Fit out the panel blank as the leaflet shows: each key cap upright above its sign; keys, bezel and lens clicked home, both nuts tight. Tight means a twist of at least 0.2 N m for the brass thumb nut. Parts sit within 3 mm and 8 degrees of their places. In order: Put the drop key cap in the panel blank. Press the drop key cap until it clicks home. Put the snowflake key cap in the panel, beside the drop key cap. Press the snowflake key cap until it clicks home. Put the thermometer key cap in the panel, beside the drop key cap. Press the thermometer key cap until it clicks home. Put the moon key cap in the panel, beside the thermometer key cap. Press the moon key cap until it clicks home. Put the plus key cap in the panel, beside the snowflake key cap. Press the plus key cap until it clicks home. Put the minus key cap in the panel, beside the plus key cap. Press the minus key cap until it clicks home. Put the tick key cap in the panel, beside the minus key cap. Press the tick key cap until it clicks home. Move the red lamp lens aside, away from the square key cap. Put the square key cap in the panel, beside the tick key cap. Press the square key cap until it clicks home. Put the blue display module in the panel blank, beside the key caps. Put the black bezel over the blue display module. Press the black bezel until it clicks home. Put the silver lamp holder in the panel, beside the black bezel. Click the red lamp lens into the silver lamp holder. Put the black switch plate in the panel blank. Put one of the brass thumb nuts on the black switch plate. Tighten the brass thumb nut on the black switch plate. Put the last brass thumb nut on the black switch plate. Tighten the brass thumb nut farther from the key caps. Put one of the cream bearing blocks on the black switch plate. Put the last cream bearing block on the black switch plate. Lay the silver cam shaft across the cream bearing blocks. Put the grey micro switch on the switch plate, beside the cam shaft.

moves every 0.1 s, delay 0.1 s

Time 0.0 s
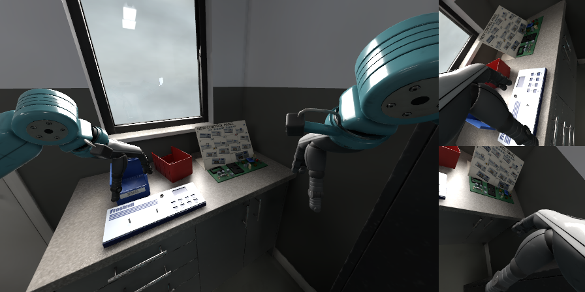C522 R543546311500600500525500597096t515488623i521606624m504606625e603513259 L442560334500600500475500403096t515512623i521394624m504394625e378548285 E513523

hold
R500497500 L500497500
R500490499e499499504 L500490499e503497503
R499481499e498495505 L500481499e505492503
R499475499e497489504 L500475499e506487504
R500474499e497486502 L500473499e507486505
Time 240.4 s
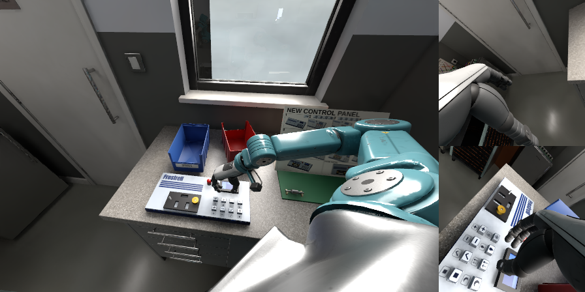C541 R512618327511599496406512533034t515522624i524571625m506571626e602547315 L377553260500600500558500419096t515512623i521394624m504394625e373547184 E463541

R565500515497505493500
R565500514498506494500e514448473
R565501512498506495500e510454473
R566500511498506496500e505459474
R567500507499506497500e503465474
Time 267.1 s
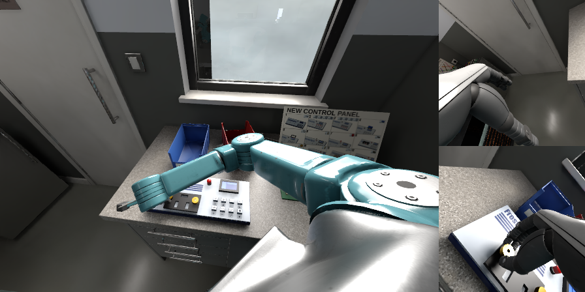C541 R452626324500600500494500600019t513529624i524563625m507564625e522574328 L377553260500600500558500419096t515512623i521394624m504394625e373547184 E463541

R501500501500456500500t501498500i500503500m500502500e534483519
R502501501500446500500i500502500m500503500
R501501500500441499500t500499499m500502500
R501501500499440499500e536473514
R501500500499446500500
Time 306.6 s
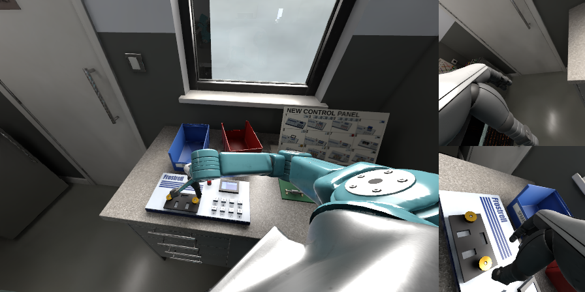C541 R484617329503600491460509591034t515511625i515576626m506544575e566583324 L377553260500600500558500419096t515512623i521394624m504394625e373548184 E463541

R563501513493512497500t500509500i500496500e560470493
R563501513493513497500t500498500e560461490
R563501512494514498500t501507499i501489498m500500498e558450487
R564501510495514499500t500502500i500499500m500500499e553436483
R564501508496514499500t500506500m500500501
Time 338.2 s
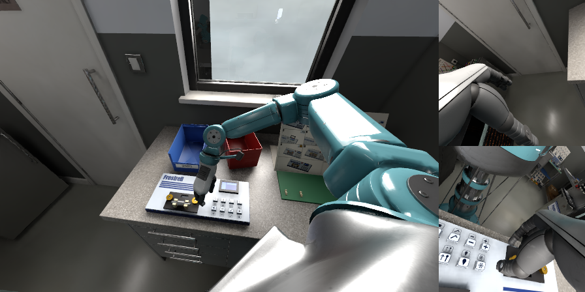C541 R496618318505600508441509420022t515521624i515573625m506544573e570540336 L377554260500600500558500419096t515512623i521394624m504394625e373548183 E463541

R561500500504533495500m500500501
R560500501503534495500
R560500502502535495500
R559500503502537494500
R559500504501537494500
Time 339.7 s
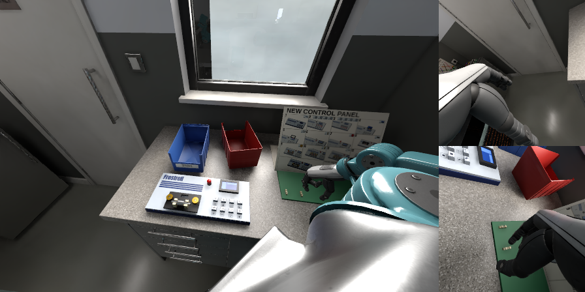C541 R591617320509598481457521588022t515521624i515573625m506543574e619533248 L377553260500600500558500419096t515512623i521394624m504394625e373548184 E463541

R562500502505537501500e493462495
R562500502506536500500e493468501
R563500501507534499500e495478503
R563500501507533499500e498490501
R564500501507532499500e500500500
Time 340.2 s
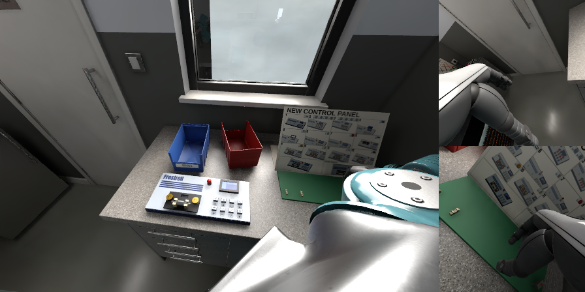C541 R624617320498599490520510598022t515521624i515573625m506543574e616519247 L377553260500600500558500419096t515512623i521394624m504394625e373548184 E463541

R563501501506530498500e502507501
R562503502505527497500e504510505
R558506502504524497500e506518506
R546512502502519498500e506525503
R532516502501514498500e506527503
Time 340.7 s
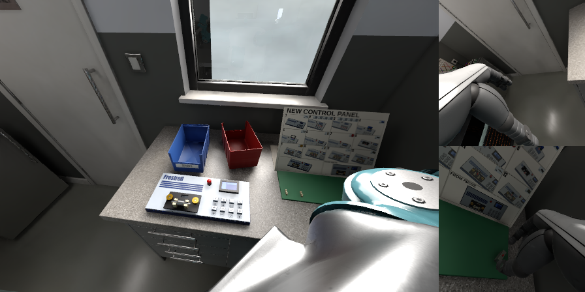C541 R652619320499600499560501580022t515521624i515573625m506543574e618522250 L377553260500600500558500419096t515512623i521394624m504394625e373548184 E463541

R516512501e504519501
R504505501500502499500e501508498
hold
R499501501
R500501500
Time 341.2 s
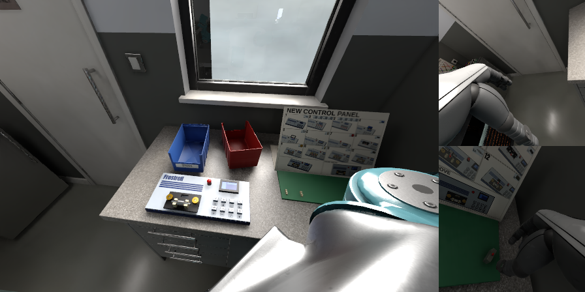C541 R658622321500600500567500574022t515521624i515573625m506543574e619529251 L377553260500600500558500419096t515512623i521394624m504394625e373548184 E463541

R499503501
R496507503
R495512504
R496515503
R498516502
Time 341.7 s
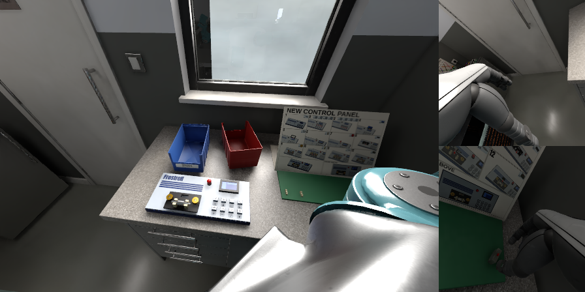C541 R657626322500600500567500575022t515521624i515573625m506543574e620532251 L377553260500600500558500419096t515512623i521394624m504394625e373548184 E463541

R499515501
R499511500
R500508500
R500505500
hold
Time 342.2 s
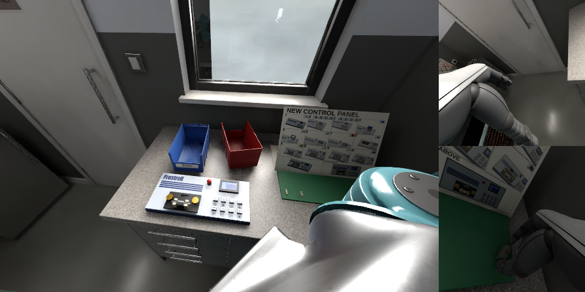C541 R657632322500600500567500575022t515521624i515573625m506543574e620539251 L377553260500600500558500419096t515512623i521394624m504394625e373548184 E463541

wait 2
Rt500505500i500495500
R500500500500499500500
Rt500505500i500495500
R501500500500500500500t500504500i500495500
Rt500504500i500495500
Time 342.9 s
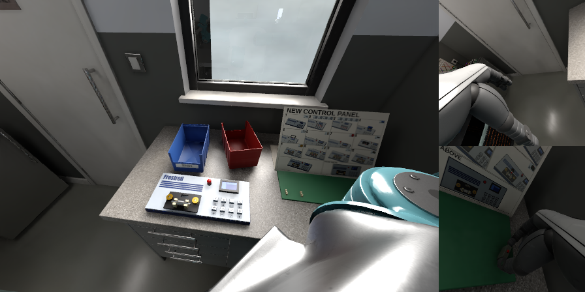C541 R657633322500600500566500575015t515526624i515568626m506543574e620539251 L377553260500600500558500419096t515512623i521394624m504394625e373548184 E463541

R500500500t500501500i500497500
Rt501504499i501495499
R500499500t501509497i501490497m500500497
R499492500t501513496i502487496
R498484500500499500500m500500497
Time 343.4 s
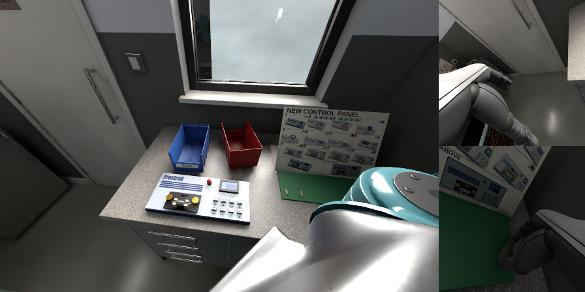C541 R657632322500600500566500575012t515527624i515566625m506544573e620538251 L377553260500600500558500419096t515512623i521394624m504394625e373548184 E463541

R491474500500495500500t501514497i502488497m500500497
R482466501500492500500t501513497m500500497
R464467504500489500500m500500497e493464494
R448475507500486500500e493473493
R438486510500483501500i501487496m500500497e496488493
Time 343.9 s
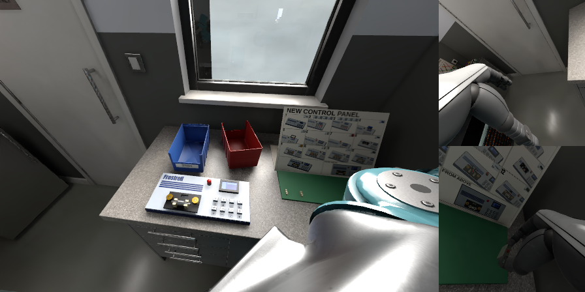C541 R645617324501600500556500583012t515528624i516566626m506544568e617523248 L377553260500600500558500419096t515512623i521394624m504394625e373548184 E463541

R434494511500481501500
R434498512500479501500
R434500513500479501500m500500497
R433501513500478500500
R433500512500477500500
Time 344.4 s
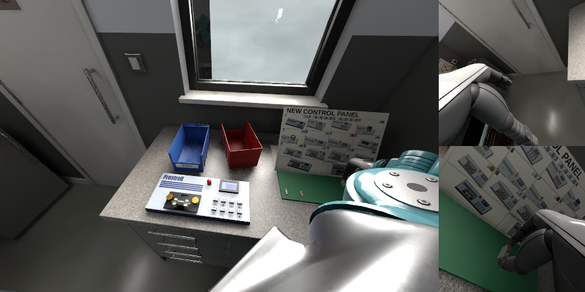C541 R614615330500600500527500596012t515528624i515566625m506544565e618524248 L377553260500600500558500419096t515512623i521394624m504394625e373548184 E463541

R434500511500476501500m500501499
R434500509500476501500
R434500507500475501500
R433500505500475500500
R433501503500475500500
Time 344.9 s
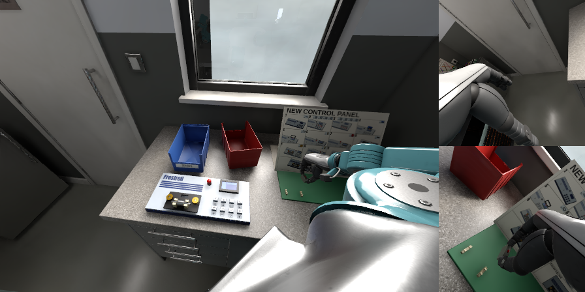C541 R576615336500600500478500598012t515528624i515566625m506545563e620528267 L377553260500600500558500419096t515512623i521394624m504394625e373548184 E463541

R434501500500475500500e495513547
R434500498500475501500e490516549
R433499496500476501500e486516552
R433500494500477501500e479519555
R433500492500477500500e473521556
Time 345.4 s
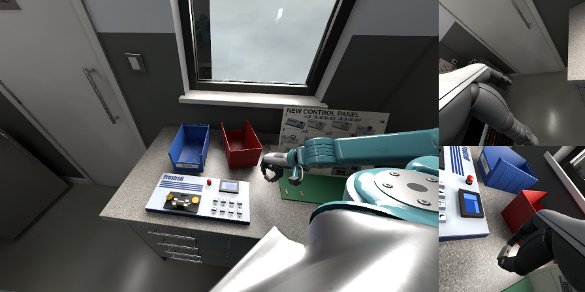C541 R540615336500600500438500578012t515528624i515566625m506545563e615536295 L377553260500600500558500419096t515512623i521394624m504394625e373548184 E463541

R434499491500478500500
R434500490499479500500
R434500489500479501500
R433500488500480501500
R433500488500481501500e442515541
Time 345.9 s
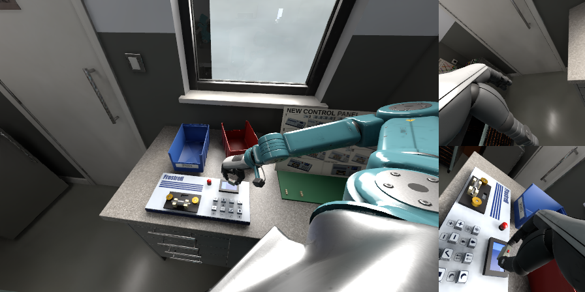C541 R504615332500600500412500547012t515528624i515566625m506545563e593548323 L377553260500600500558500419096t515512623i521394624m504394625e373548184 E463541

R433500488500483501500e438510536
R436503490500485500500e438510528
R441508492500486500500e441511520
R455515495500489501500
R470519497501493501500
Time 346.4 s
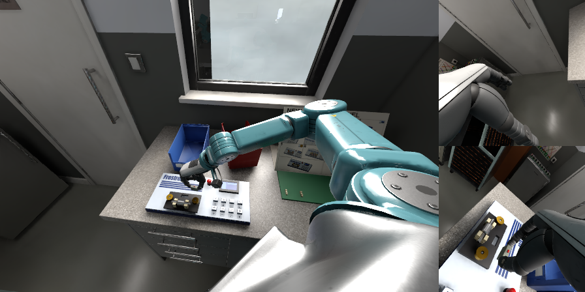C541 R471617327501600500402501520012t515528624i515566625m506545563e563553337 L377553260500600500558500419096t515512623i521394624m504394625e373548184 E463541

R486513499500496501500
R496505500
hold
hold
hold
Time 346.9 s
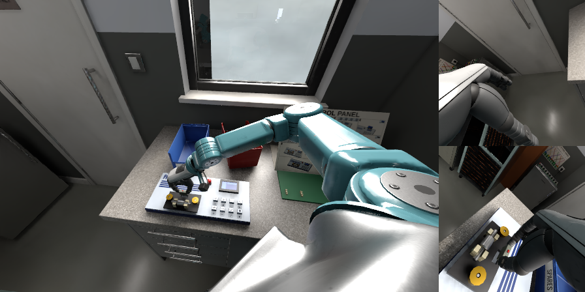C541 R465622327500600500401500515012t515528624i515566625m506545563e559555337 L377553260500600500558500419096t515512623i521394624m504394625e373548184 E463541

hold
hold
R501500500
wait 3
R500501500
R501503500500499500500
R501505500500499501500
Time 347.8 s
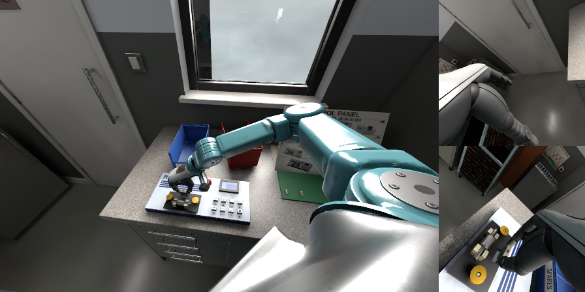C541 R466622327500600500401500515012t515528624i515566625m506545563e559555337 L377553260500600500558500419096t515512623i521394624m504394625e373548184 E463541

R501506500499499501500
R500506500499499501500
R500506500
R500506499500499500500
R500506499
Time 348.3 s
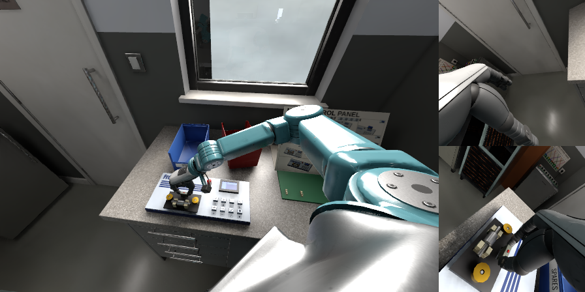C541 R466625327499600499401499513012t515528624i515566625m506545563e559557337 L377553260500600500558500419096t515512623i521394624m504394625e373548184 E463541

R500506500
hold
Rt499513497
hold
hold
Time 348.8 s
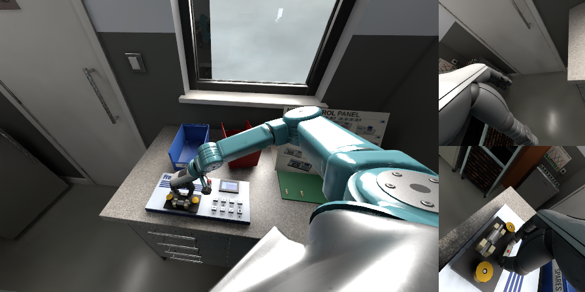C541 R466627327499600499401499513012t514528624i515566625m506545563e559558337 L377553260500600500558500419096t515512623i521394624m504394625e373548184 E463541

R500501500t500508498i501492498
Rt501501500i500499500
Rt501499500i500501500
Rt501498500i500501500
R500499500t500498500i500502500
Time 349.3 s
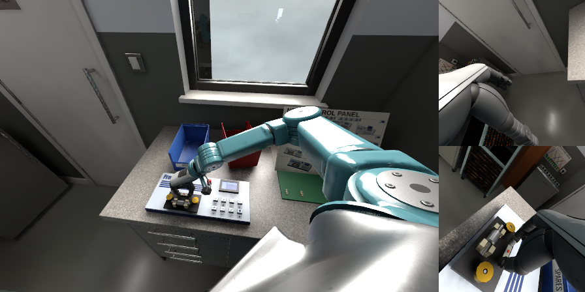C541 R466627327499600499401499513014t515527624i515567626m506545563e559558337 L377553260500600500558500419096t515512623i521394624m504394625e373548184 E463541

R500498500t500497500i500502500
R500492500t500493500i500507500m500499503
R503487501500501500500t500488500i500512500m500499507
R514485504500505498500m500498507
R527485508499511495500m500499507
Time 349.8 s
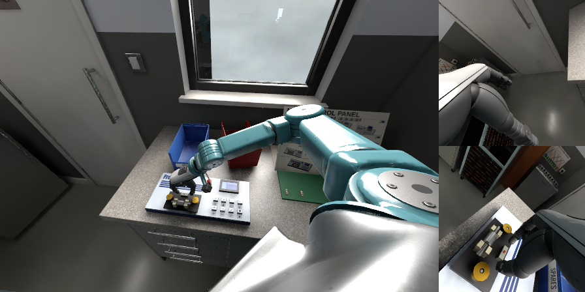C541 R468622327500600499401500516030t515516624i515578626m506543569e562556337 L377553260500600500558500419096t515512623i521394624m504394625e373548184 E463541

R539483512498519491500m500500505
R545479514496525488500e526482495
R543469514495529486500m500501502e521475497
R540460513493530485500e516475497
R537456513492529487500
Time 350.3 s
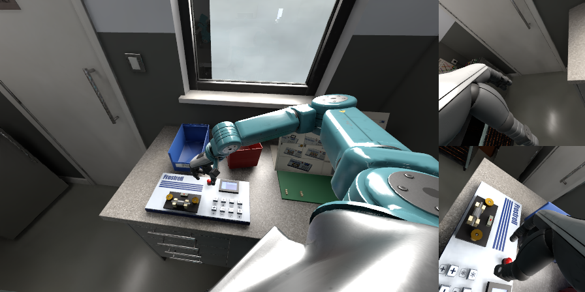C541 R491608333517598487420522556034t515513624i515581626m506543574e574546334 L377553260500600500558500419096t515512623i521394624m504394625e373548184 E463541

R536457512492526489500
R531463510493520492500
R524471508495514494500
R513484505497507496500
hold
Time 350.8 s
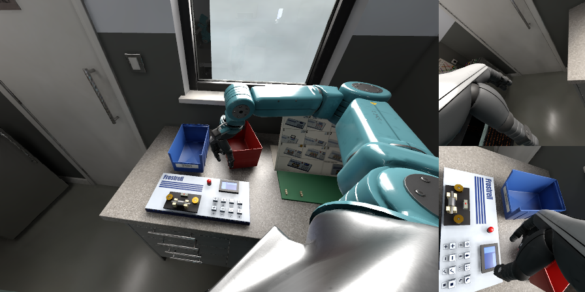C541 R505592337522593470445537575034t515513624i515581626m506544574e581539331 L377553260500600500558500419096t515512623i521394624m504394625e373548184 E463541

R500499500
R500500500500500500500
hold
hold
R500500500
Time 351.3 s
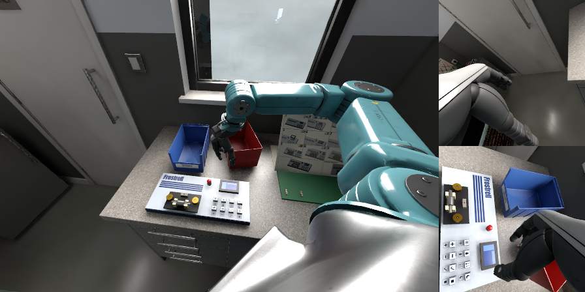C541 R505591337522593470445537575034t515513624i515581626m506544574e581539331 L377553260500600500558500419096t515512623i521394624m504394625e373548184 E463541

hold
hold
hold
hold
hold
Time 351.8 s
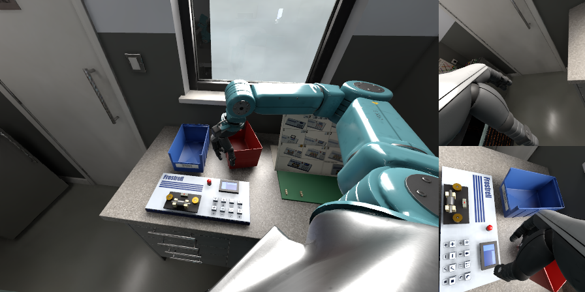C541 R505591337522593470445537575034t515513624i515581626m506544574e581539331 L377553260500600500558500419096t515512623i521394624m504394625e373548184 E463541

hold
hold
hold
hold
hold
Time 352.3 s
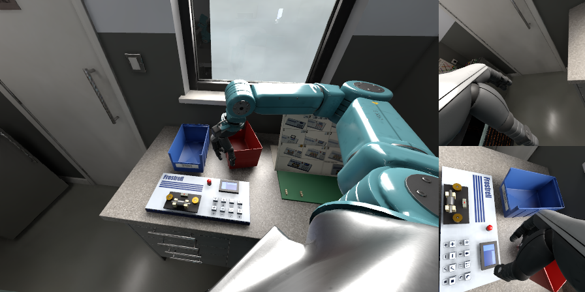C541 R505591337522593470445537575034t515513624i515581626m506544574e581539331 L377553260500600500558500419096t515512623i521394624m504394625e373548184 E463541

done
